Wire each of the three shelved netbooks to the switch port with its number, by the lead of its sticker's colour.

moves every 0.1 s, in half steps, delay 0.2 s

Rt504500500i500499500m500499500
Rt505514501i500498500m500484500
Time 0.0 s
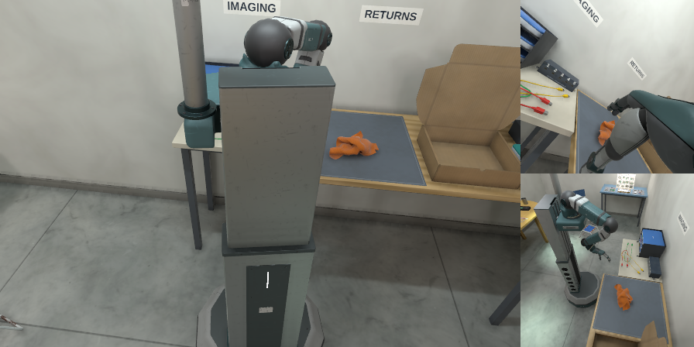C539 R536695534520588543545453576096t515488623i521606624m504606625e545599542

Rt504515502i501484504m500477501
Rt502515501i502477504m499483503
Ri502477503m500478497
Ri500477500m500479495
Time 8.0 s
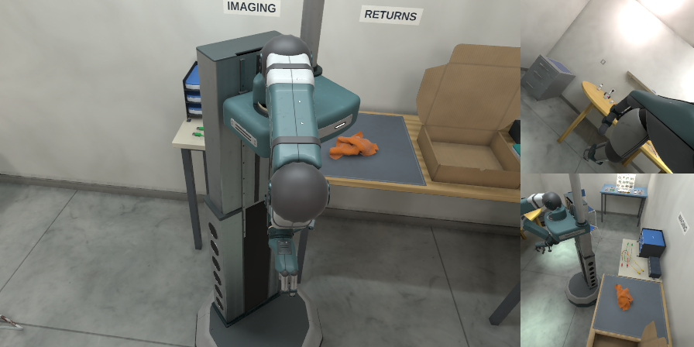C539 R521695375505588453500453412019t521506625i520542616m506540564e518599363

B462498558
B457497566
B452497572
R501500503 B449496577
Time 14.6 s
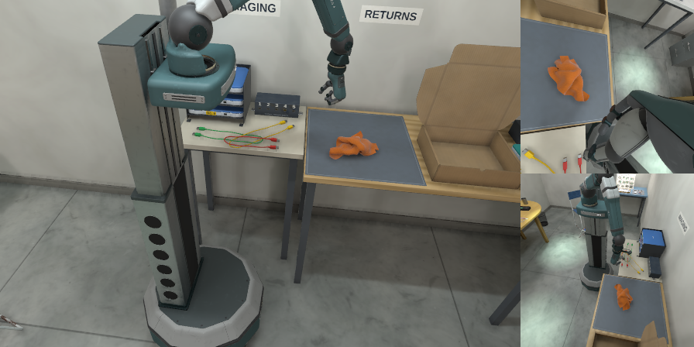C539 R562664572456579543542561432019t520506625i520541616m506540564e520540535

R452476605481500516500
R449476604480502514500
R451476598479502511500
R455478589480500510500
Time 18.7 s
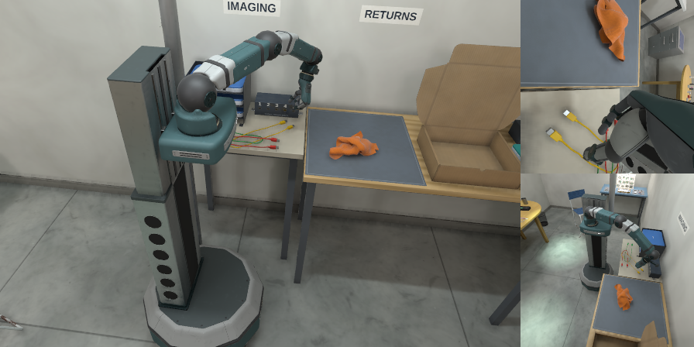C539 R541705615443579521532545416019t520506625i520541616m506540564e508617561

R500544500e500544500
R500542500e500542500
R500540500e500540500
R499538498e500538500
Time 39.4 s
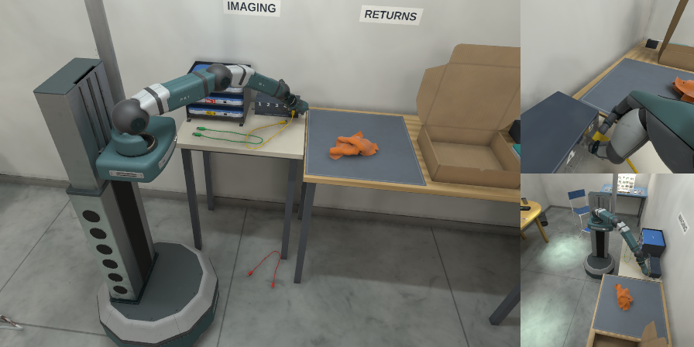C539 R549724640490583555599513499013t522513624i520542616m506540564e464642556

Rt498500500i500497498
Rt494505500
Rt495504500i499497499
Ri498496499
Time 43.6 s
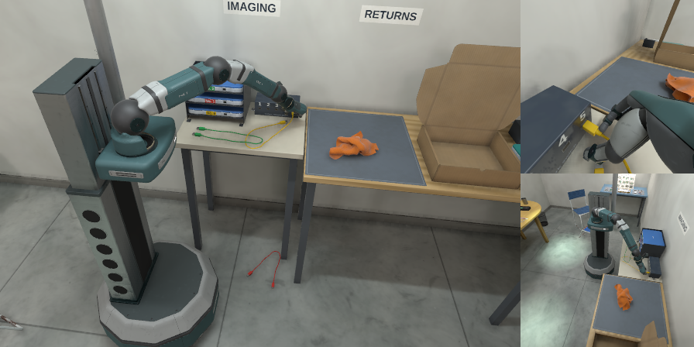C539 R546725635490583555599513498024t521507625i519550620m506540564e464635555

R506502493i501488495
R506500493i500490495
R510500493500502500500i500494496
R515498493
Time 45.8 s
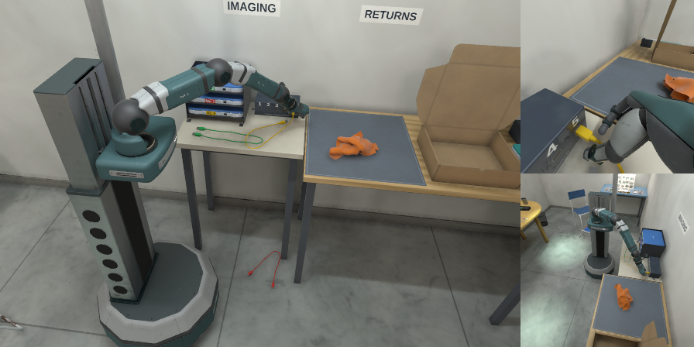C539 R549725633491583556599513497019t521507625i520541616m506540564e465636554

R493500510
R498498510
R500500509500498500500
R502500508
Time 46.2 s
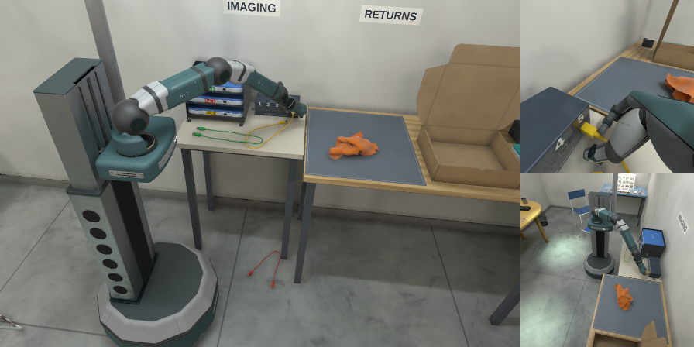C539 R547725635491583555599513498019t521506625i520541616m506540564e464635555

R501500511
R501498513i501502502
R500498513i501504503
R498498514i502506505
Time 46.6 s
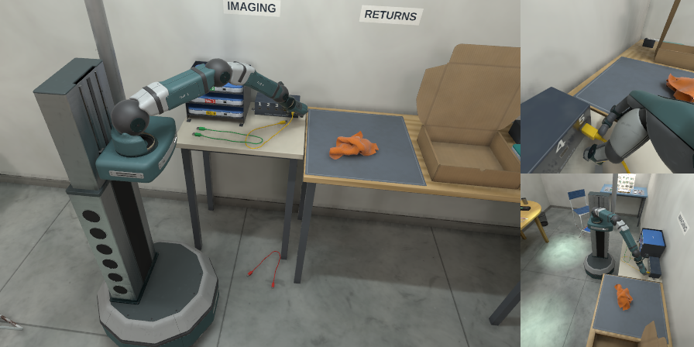C539 R548725635490583555599513498018t521506625i520539614m506540564e464637555

Ri501508506
R496500506i501511507
R495500498i500513508
Ri499513507
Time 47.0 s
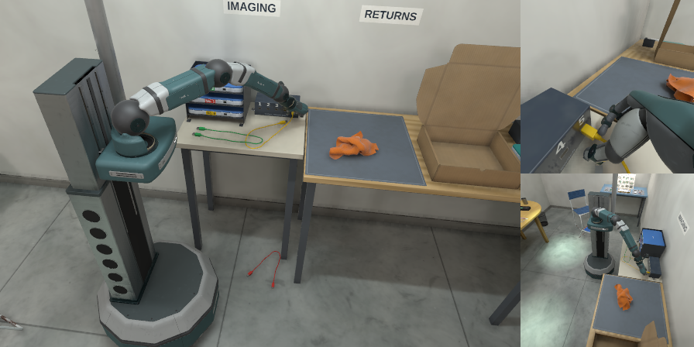C539 R548725635490583555599513498019t521507625i520540616m506540564e464636555

R500502500i498509505
R504504500i499505502
Ri501500499
R504504498500502500500i501496496
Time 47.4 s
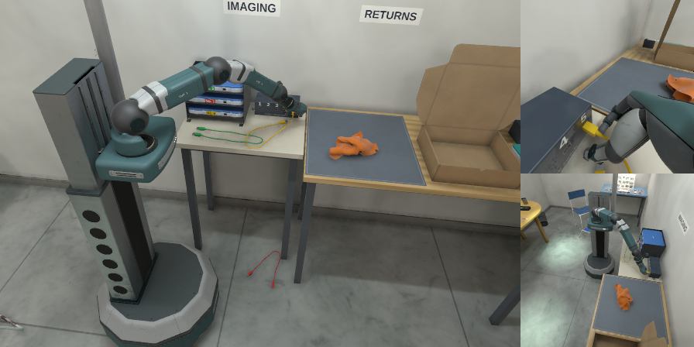C539 R547724635490583555599512498021t521506625i519546619m506540564e464635555

R506498495i500493494
R508490490500502500500i499491493
R501476473500506504500i498493496
R487466457501512511500i500500502
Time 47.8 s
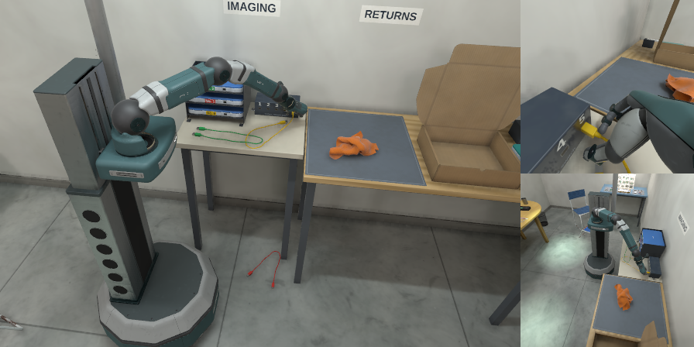C539 R548724634491583555599513498018t521506625i520539613m506540564e464635555

R465466461503524525500i501504504
R444476475503534540500
R431484490503542549500
R427490498499544551500i500501501
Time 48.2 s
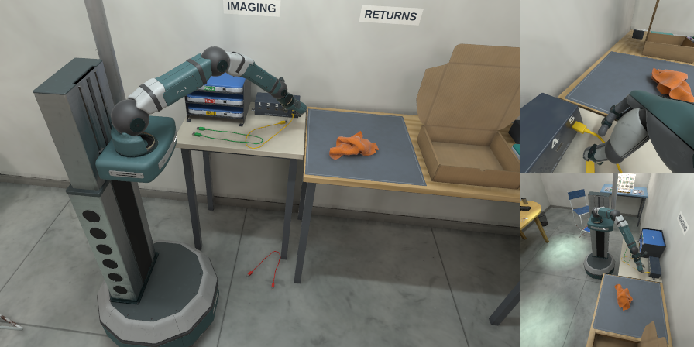C539 R541718627486580559594529483018t521506625i520540615m506540564e462622552

R426490501494546549500
R424490502490548546500
R422488503487550543500
R423486505483550541500
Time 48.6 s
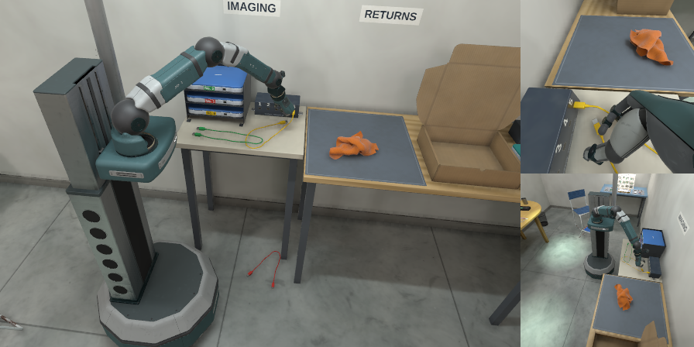C539 R526715627480575563568557454019t521507625i520541616m506540564e457616554

R430486506481544535500
R438490504482538528500
R451490503483532521500
R462492504487522515500
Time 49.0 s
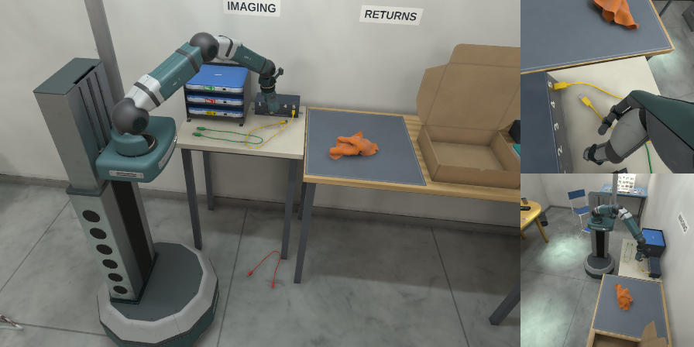C539 R512713627482577561534563430019t521507625i520541616m506540564e453615557

R481496502493512508500
R494500501
hold
hold
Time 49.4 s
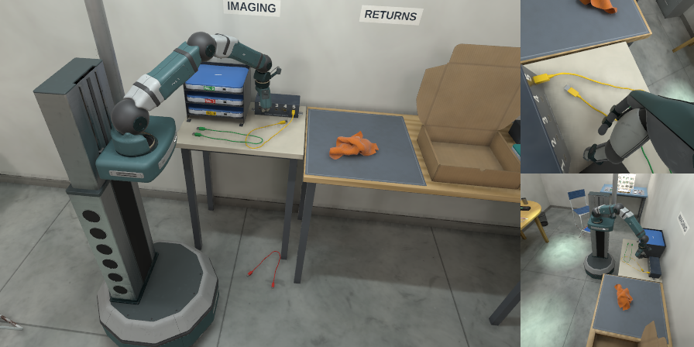C539 R507712628483580558522560423019t521507625i520541616m506540564e452616559

B503500500
B514500498
B529500496
B543500494
B553500492
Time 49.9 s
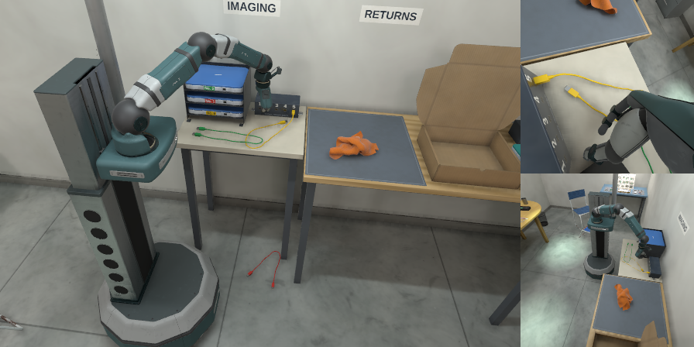C539 R510712627484580558522560423019t521507625i520541616m506540564e457616558

B559499491
B561499491
B559500493
B551500495
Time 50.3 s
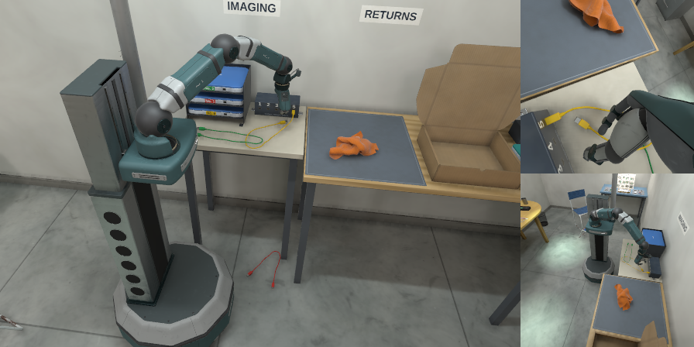C539 R536712621485580558520560423019t521507625i520541616m506540564e482616554

B540500494
B526500495
B512500498
hold
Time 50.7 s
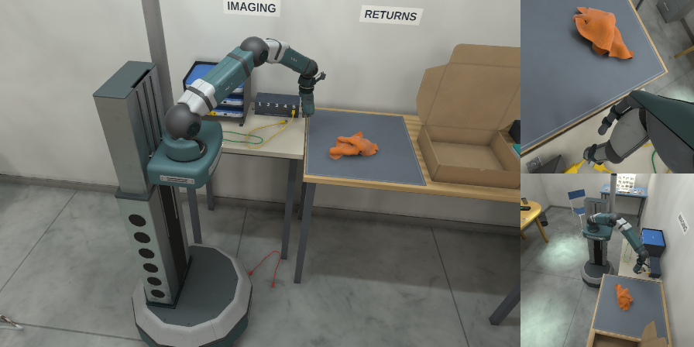C539 R558712617485580558519560422019t521507625i520541616m506540564e500616550

hold
hold
hold
hold
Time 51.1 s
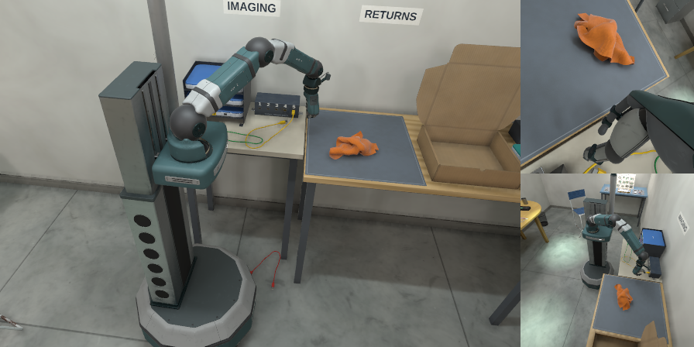C539 R559712616486580558519560422019t521507625i520541616m506540564e501616550

hold
R471506510492496506500
R443514520485490514500
R417520531479486520500
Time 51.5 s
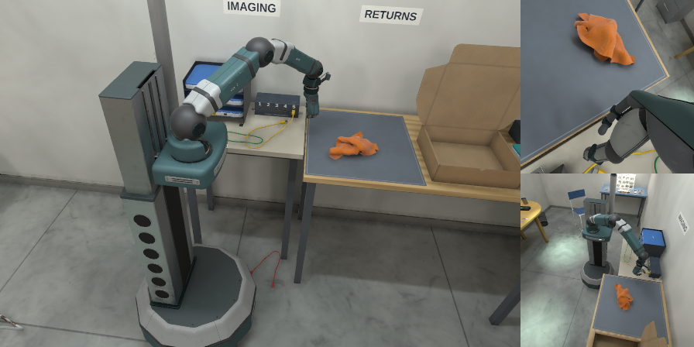C539 R559712616485580558519560422019t521507625i520541616m506540564e501616551

R407524534475484522500
R411524532474484520500
R424526528477486516500
R450534517485490510500
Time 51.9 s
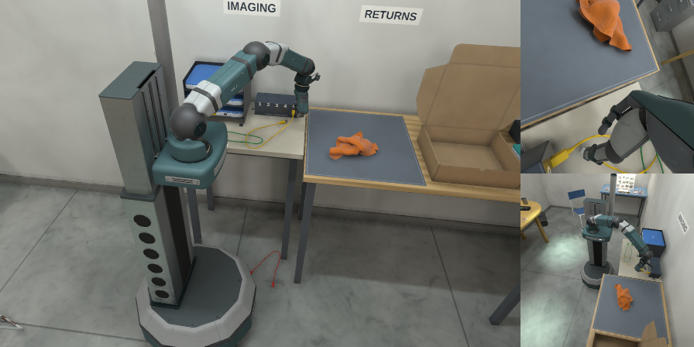C539 R541717622469585542519549415019t521507625i520541616m506540564e496626560

R477540507492496506500
R494532501
R499520498
R502512499
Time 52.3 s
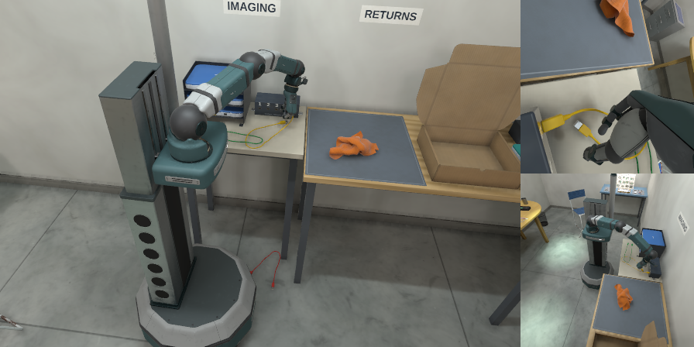C539 R531724625460586532521542412019t521507625i520541616m506540564e494636564

R502508499
R502506499
hold
hold
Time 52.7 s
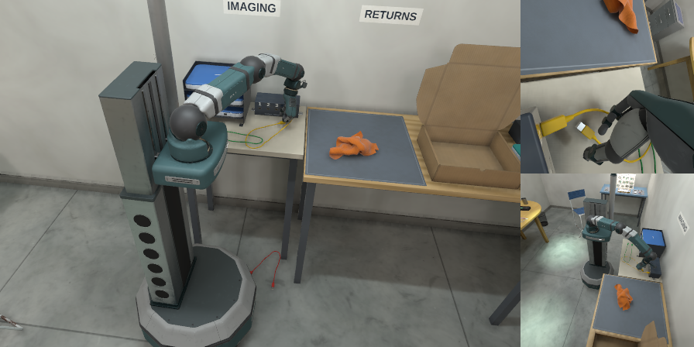C539 R531726625460586532521542412019t521507625i520541616m506540564e495637564

hold
R503512496
R504524495
R503528496
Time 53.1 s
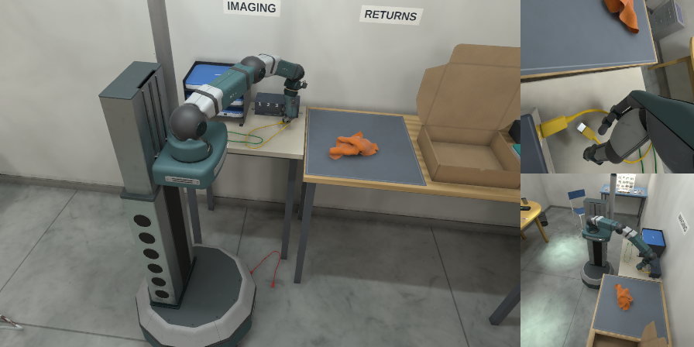C539 R531727625460586532521542412019t521507625i520541616m506540564e495638564

R502524499
R500518500
R499514498
R500508500
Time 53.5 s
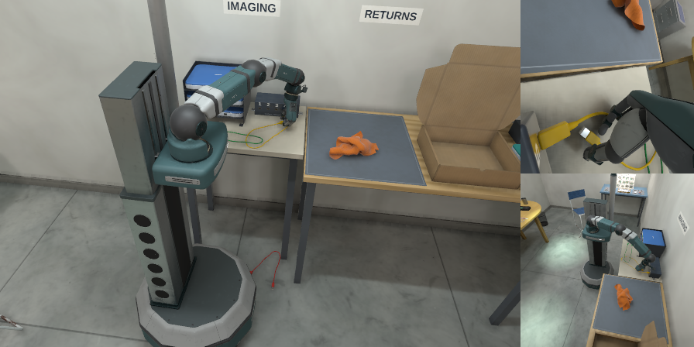C539 R532732625460586532520542412019t521507625i520541616m506540564e495642564

Ri500501500
Ri500502501
Ri500504502
Rt499514500i501505503
Ri501506503
Ri502507504
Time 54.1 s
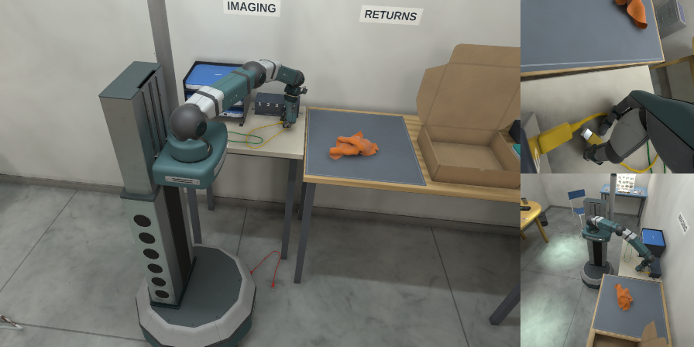C539 R532733625460586532521543412018t521507625i520540615m506540564e495642564

Rt500509499
Rt500512498i501505503
R501504497t501515498i500504503
Rt501515498i499502502
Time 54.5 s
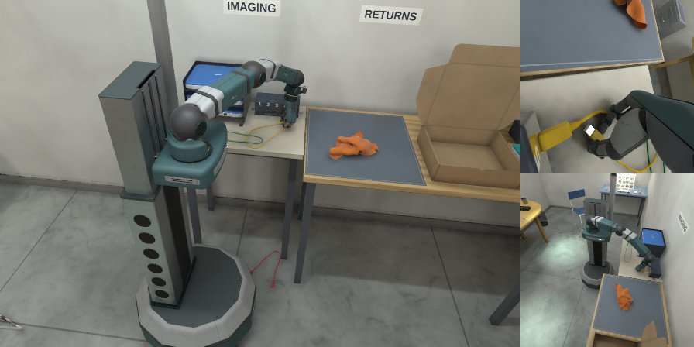C539 R532733625461586532521543412009t520517625i521543616m506540564e495642564

Ri499500501
Rt501513499i499498500
Rt501511500i500495498
Rt502510500i500494496
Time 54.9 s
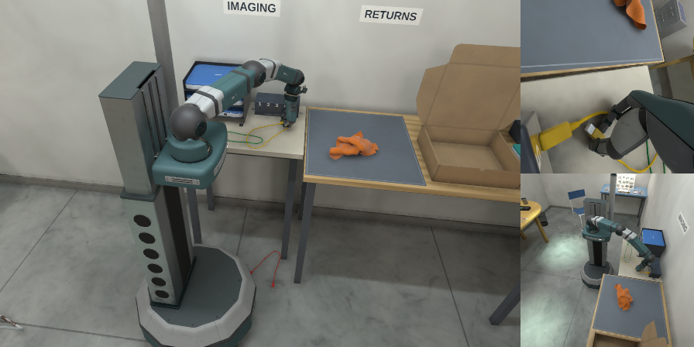C539 R532732625461586533521543412007t519520625i520544618m506540564e495642564

Rt502508500i500493495
Rt502508499i499492493
Rt502508499i499492493
R499504498500498500500
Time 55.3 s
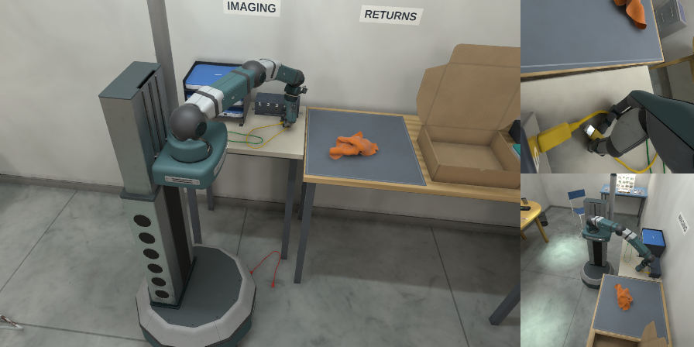C539 R532733625461586533521543412009t519517626i520542616m506540564e495642564

R500502500507494496500
R501500502515488494500
R501498502524482490500
R501498502528478485500
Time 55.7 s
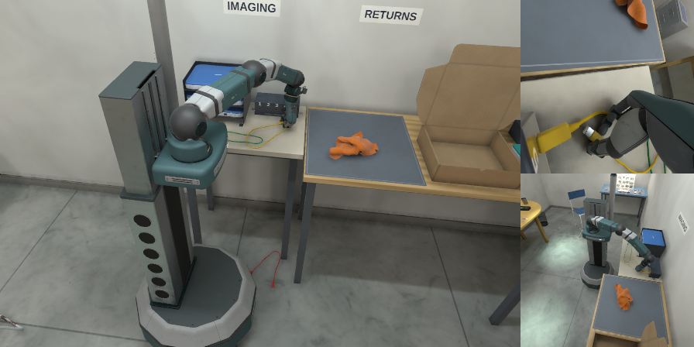C539 R532733625461585534524545414010t520515626i520540614m506540564e495637564

R502498504533472481500
R503500505536468477500
R503500505538466474500
R502502508538464469500
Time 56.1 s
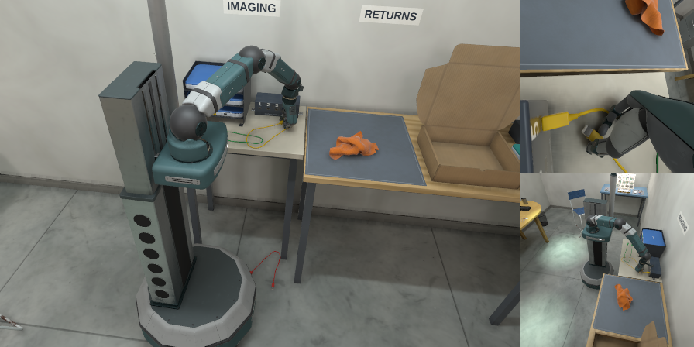C539 R532733626463581545543558431009t520516626i520539613m506540564e493622560

R502502508536464466500
R502504508534464462500
R502506508532466461500
R502508508529468460500
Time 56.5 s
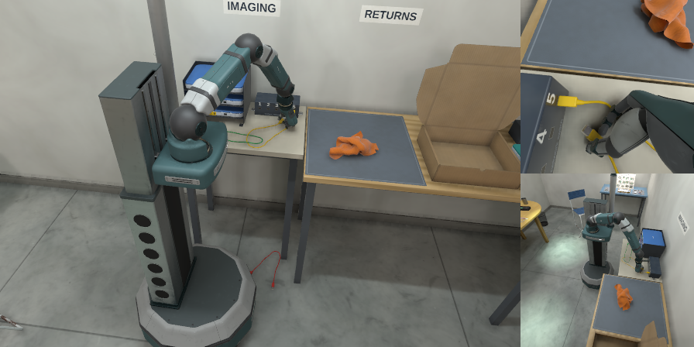C539 R533733628467575557571559462009t521515626i520539613m506540563e491613557

R500508509526472462500
R498508510522474464500
R497508508518480470500
R497508508514486475500
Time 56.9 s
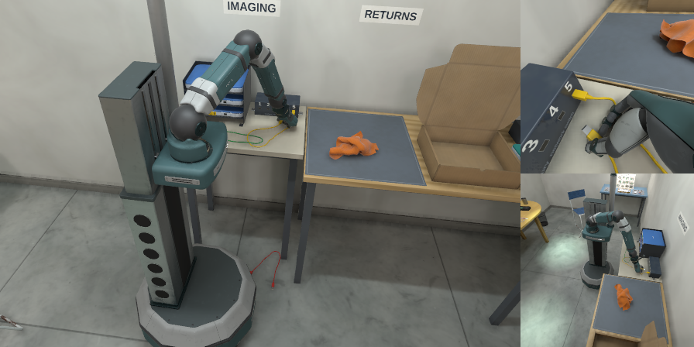C539 R534733629474572564591541491009t522515626i520539613m506539563e491612556

R496506506508492485500
R496504506
R498498505
R498490505500500500500
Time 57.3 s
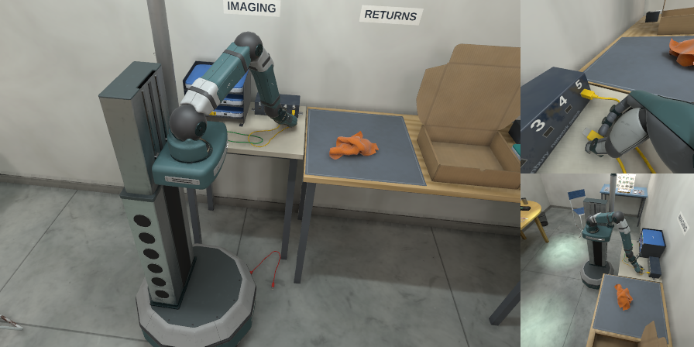C539 R534733629479570568596527502009t522515626i520539613m506539563e492614557

R498480505
R497474504
R499476503
R498482501
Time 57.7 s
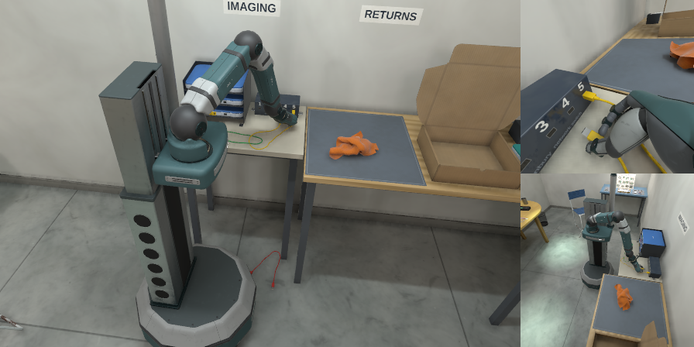C539 R534730630478570568596527502009t521515626i520539613m506540564e491611556

R498490501
hold
hold
hold
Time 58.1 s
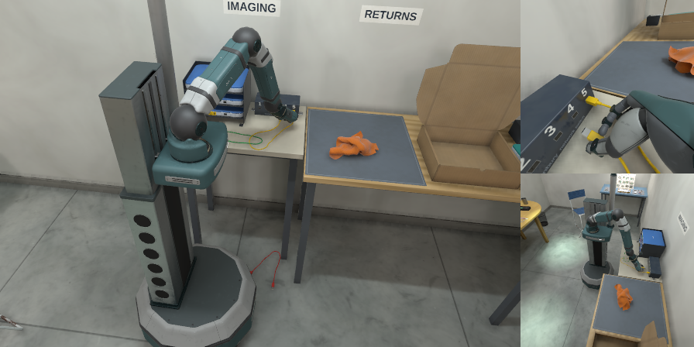C539 R533727630478570568596528502009t521515626i520539613m506540564e490609555

R493496490490488494500
R485490480478474487500
R479484472469462482500
R475484465463456481500
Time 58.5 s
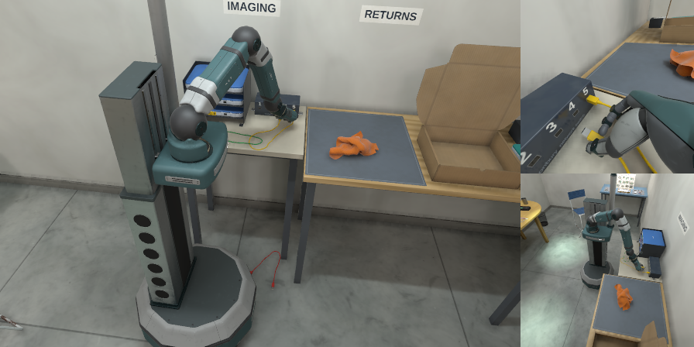C539 R532727628476576560597524509009t521515626i520539613m506540564e489607554

R470486459461450482500
R466488457462450483500
R464492451469454487500
R466496452474460489500
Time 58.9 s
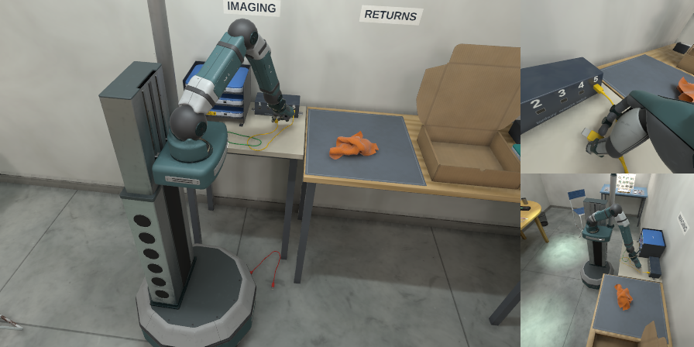C539 R526724619472591529592517536009t521515626i520539613m506540564e486600550

R472498458478470493500
R479500468485478497500
R489500483
R495500494496496500500
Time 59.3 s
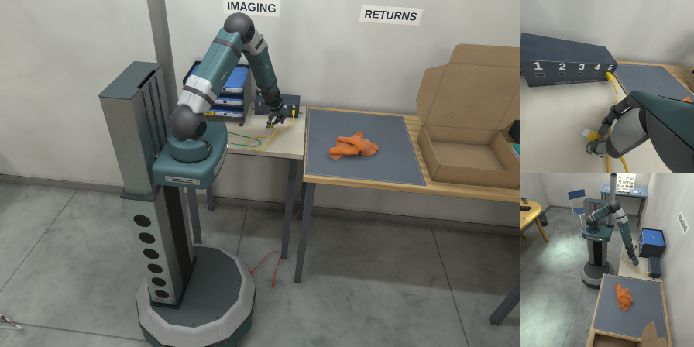C539 R520724609473596508582518554009t520515626i520539613m506540564e484595547

hold
hold
hold
B496500500
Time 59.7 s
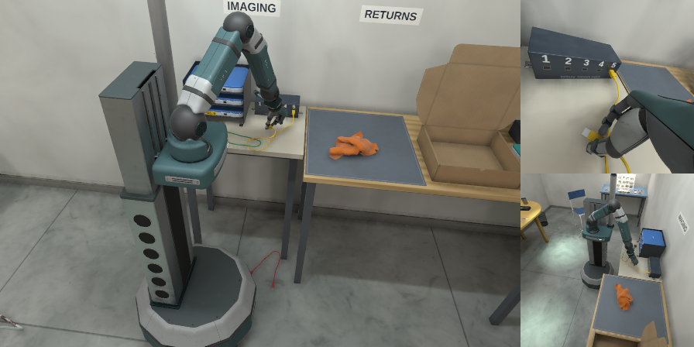C539 R520724608473596506581519555009t520515626i520539613m506540564e484595547

B487500501
B474500502
B461500503
B449500505
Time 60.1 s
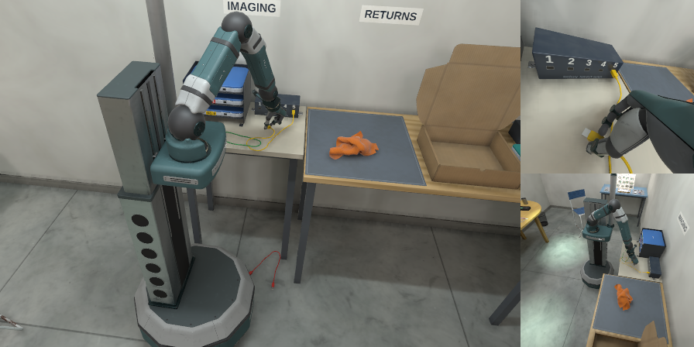C539 R515724609473596506581520555009t520515626i520539613m506540564e479595548

B441500506
B437500506
B435500506
R502500499 B436499506
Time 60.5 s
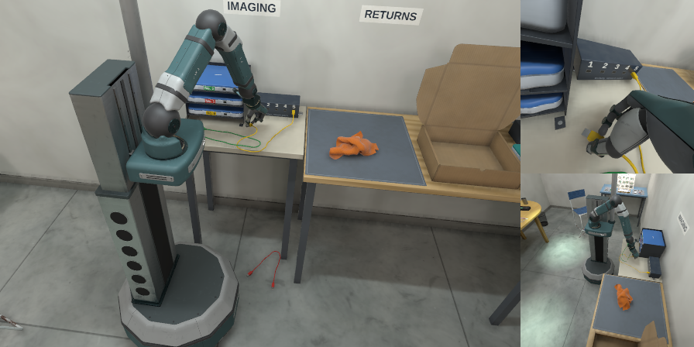C539 R490724614473596505580519556009t520515626i520539613m506540564e455595552

B440499506
B447500504
B456500502
B468500502
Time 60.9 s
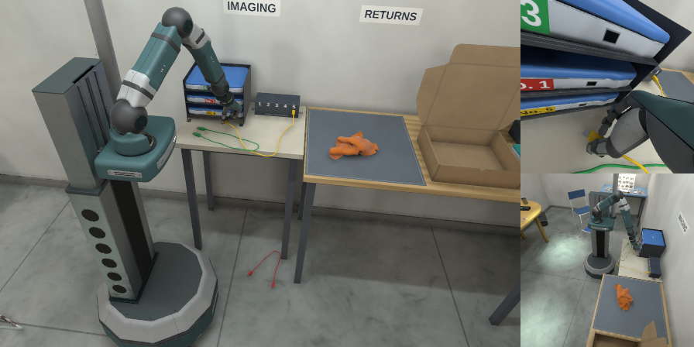C539 R463724618473596505580519557009t520515626i520539613m506540564e429595556

B481500502
hold
hold
hold
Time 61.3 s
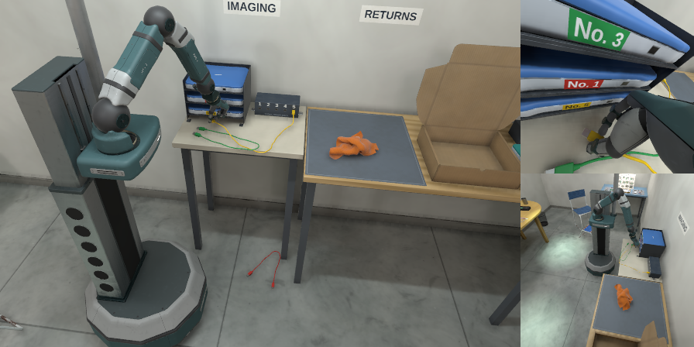C539 R453724620473596505579519558009t520515626i520539613m506540564e420595557

hold
hold
hold
R510500493506516504500
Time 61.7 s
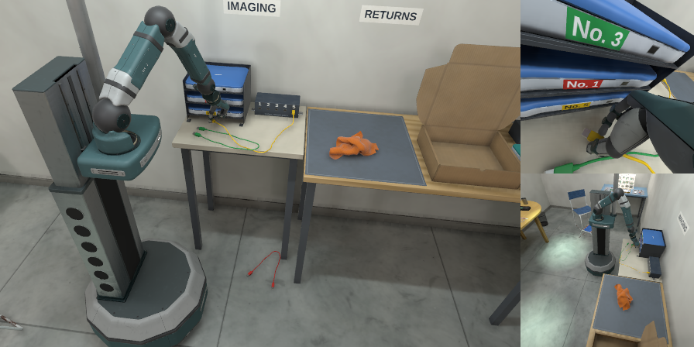C539 R454724619473596505579519558009t520515626i520539613m506540564e420595557

R518500487515532508500
R526500481521546512500
R531502477524552513500
R531502477526554514500
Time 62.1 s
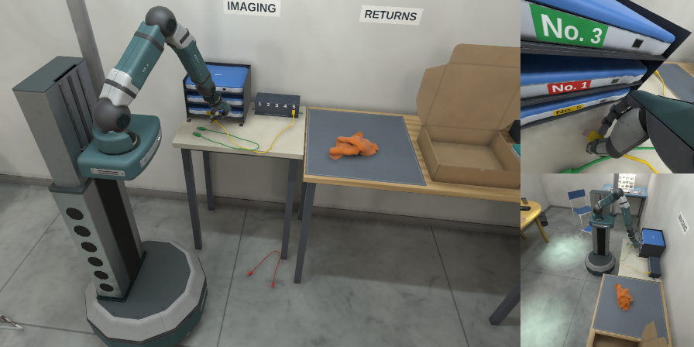C539 R457724618470594519588519543009t520515626i520539613m506540564e422595556

R531504477529554515500
R528504480526548514500
R525504488524540513500
R519502507518526509500
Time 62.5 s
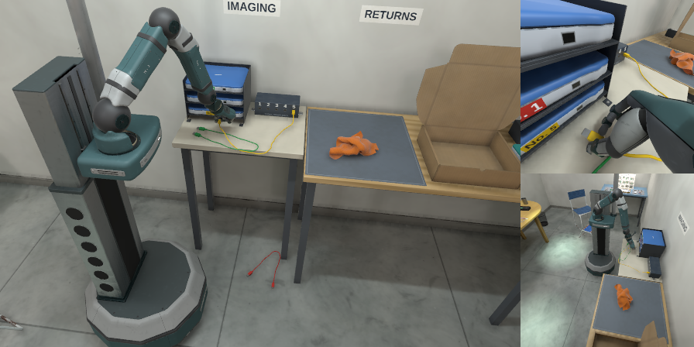C539 R463724615473584548596524512009t520515626i520539613m506540564e425596554

R516500524511514506500
R510500526
R505502520
R501500513500498500500
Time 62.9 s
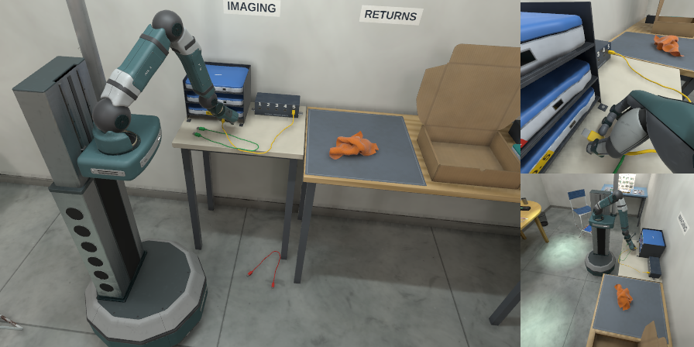C539 R466724618476578558596528501009t520516626i520539613m506540564e426598555

R502498508
R503498505
R502500504
hold
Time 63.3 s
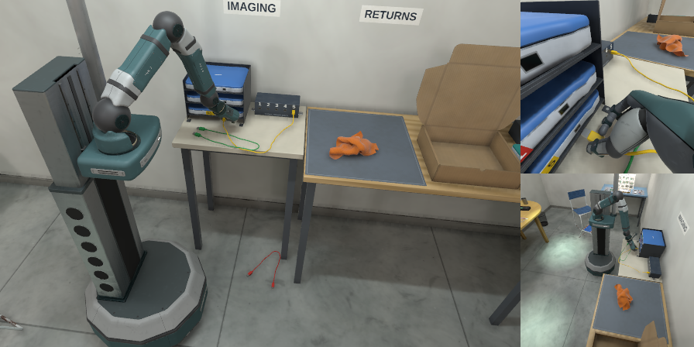C539 R467724621476578558596528502009t520516626i520539613m506540564e426599556

hold
hold
R500500504
R502500510
R502500510500498500500
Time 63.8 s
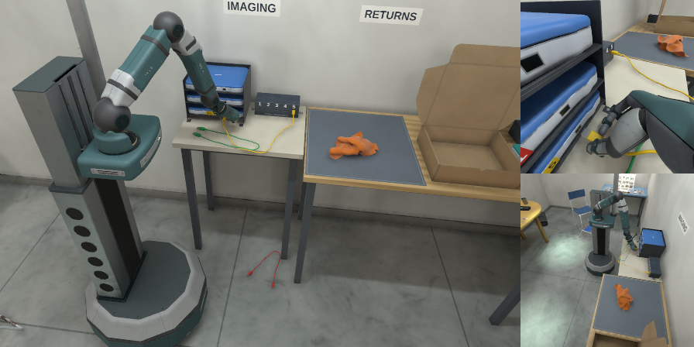C539 R467724621476578558596528502009t520516626i520539613m506540564e426599556

R502498508
R501498506
R500498504
R500500504
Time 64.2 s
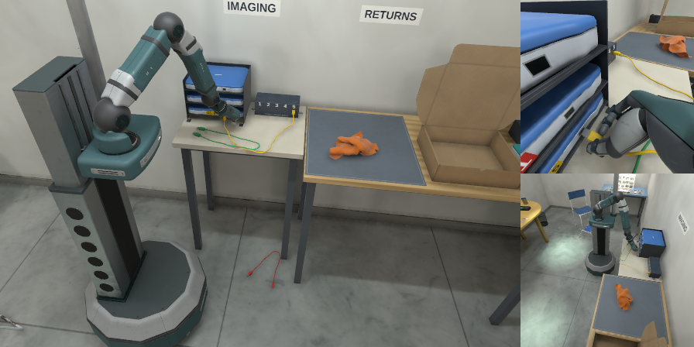C539 R467724623475578558596528503009t520516626i520539613m506540564e426600557

R501500506
R499498507500498500500
R499498507
hold
